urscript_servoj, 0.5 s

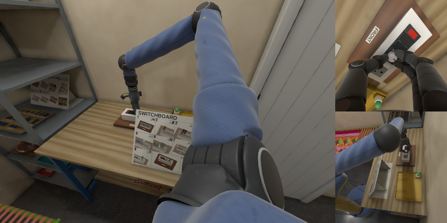R joints -41 124 21 103 -61 15 161, 697 -601 99, 4 -5 -100, 82 -57 6, 13, tips 0 -18 175, 15 18 177, -15 18 177. Torso joints 637. Head -58 36. Camera 103 -82 648, 43 -68 -59, -84 -54 0
servoj([-0.7109, 2.1585, 0.3711, 1.8056, -1.0571, 0.2580, 2.8096])
rq_move(233)
set_thumb([0.000, -0.018, 0.175])
set_index([0.015, 0.018, 0.177])
set_middle([-0.015, 0.018, 0.177])
set_torso([0.637])
set_head([-1.0040, 0.6254])

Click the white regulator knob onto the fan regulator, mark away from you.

servoj([-0.7066, 2.1582, 0.3710, 1.8080, -1.0602, 0.2564, 2.8112])
rq_move(220)
set_thumb([0.000, -0.021, 0.175])
set_index([0.015, 0.022, 0.177])
set_middle([-0.015, 0.021, 0.177])
set_head([-1.0017, 0.6252])
